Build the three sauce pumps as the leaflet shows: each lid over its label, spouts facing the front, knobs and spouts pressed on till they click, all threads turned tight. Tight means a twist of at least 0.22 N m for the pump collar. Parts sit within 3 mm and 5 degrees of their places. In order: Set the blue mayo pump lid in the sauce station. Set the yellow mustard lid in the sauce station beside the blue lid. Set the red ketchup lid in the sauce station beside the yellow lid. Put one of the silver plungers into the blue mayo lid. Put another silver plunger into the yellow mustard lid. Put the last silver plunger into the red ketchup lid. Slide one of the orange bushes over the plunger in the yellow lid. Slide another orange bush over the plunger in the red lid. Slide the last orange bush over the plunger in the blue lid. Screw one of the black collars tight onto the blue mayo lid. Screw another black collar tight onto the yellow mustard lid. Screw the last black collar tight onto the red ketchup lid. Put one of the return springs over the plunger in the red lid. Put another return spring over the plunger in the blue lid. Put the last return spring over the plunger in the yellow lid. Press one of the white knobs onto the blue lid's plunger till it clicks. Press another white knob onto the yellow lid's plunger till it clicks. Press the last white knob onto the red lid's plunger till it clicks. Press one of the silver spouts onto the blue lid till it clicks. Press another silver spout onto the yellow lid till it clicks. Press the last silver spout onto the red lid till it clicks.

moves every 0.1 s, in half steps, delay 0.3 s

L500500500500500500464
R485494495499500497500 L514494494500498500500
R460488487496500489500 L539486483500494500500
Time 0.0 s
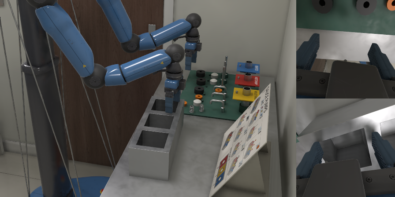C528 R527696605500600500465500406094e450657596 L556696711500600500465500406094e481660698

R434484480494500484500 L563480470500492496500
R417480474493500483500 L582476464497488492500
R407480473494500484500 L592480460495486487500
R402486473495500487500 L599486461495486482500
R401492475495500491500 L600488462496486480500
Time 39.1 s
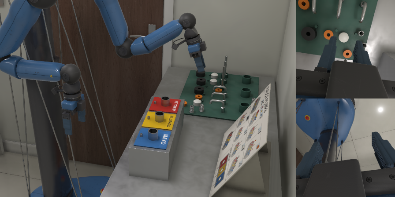C528 R429708584500600500464500407094e354645611 L566681668532594492476500403035e477662686

L559498580503502508500
L559498580503502508500
L559504580503500508500
L558518574503500508500
L546528557504500506500
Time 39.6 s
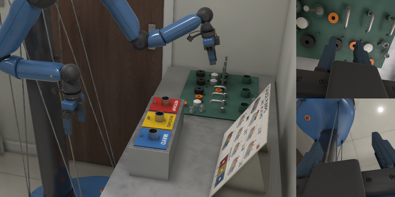C528 R429708584500600500464500407094e354645611 L582682691523597493475499403035e494654693

L529536532503500504500
L515532510
hold
hold
L498498499
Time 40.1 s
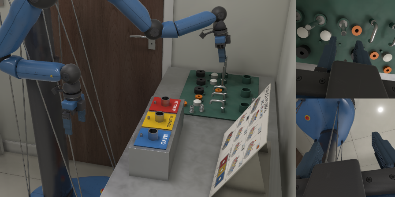C528 R429708584500600500464500407094e354645611 L596688708516599495474499403035e508644700

hold
L502512501
L506532501501498498500
L509542500
L507544499
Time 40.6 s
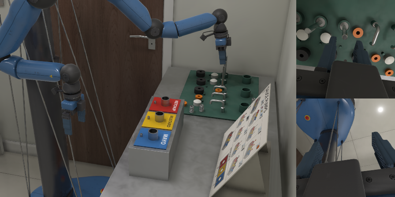C528 R429708584500600500464500407094e354645611 L596689708516599495474500403035e509644700

L507540499
L505536498
L505526498501500498466
L503514499
hold
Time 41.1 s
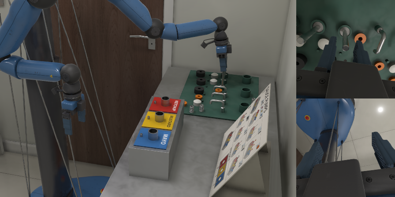C528 R429708584500600500464500407094e354645611 L598700708517598496475500403035e509643700

L500500500
hold
hold
hold
hold
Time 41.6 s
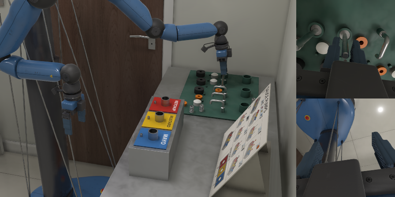C528 R429708584500600500464500407094e354645611 L599704707518598496475501403016e509643700

hold
L500472500497500501500
L499442497
L492428480
L482430458500502500500
L471442435
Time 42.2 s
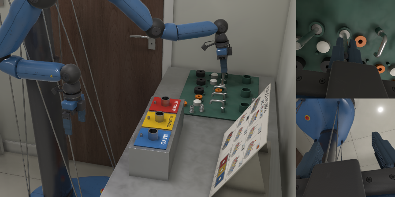C528 R429708584500600500464500407094e354645611 L599700707517598495475500403011e510643700

L463454416500504500500
L461466406
L459474405499504502500
L457478404
L458480402500502500500
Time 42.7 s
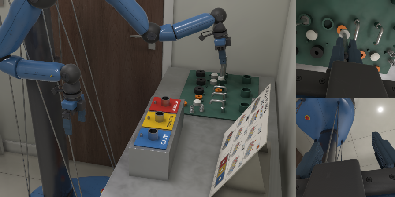C528 R429708584500600500464500407094e354645611 L593684694518598495473500404011e505647694

L456482401500504500500
L456482401
L456484403498504499500
L456486403498504499500
L456488403500504500500
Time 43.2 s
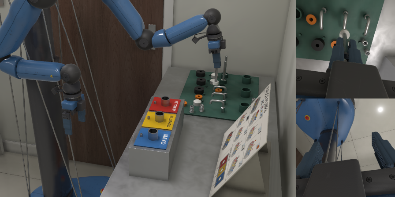C528 R429708584500600500464500407094e354645611 L581678665518598495470500404011e499651683

L456488403499504502500
L455488405498504499500
L455488405498504499500
L453490404500504500500
L453488404498504499500
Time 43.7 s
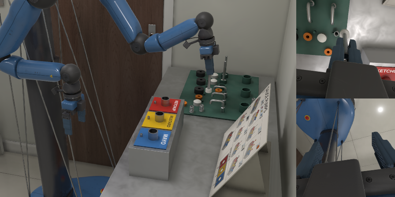C528 R429708584500600500464500407094e354645611 L568674638518598493467500406011e493653673

L453490404498504499500
L453490404498504499500
L453490404499506497500
L452490406
L449486407498504499500
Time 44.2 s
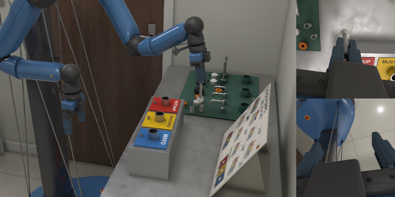C528 R429708584500600500464500407094e354645611 L555671611519598492464500407011e489651661

L447484408498504499500
L445480411498504499500
L443478415498504499500
L441472416500504500500
L437468419499504502500
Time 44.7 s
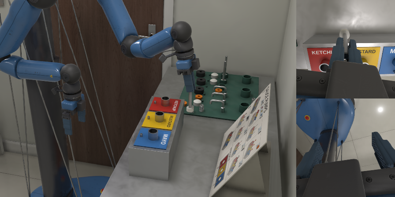C528 R429708584500600500464500407094e354645611 L541668585520598491460500408011e485647648

L433464423499506502500
L431464427501506503500
L429464430502504505500
L427468434502504505500
L434488444501504503500
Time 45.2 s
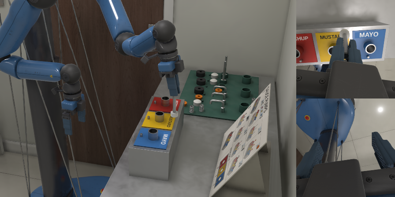C528 R429708584500600500464500407094e354645611 L524660563519598490456500410011e480638634

L447510457501502503500
L471530477
L490538493
L499530502
hold
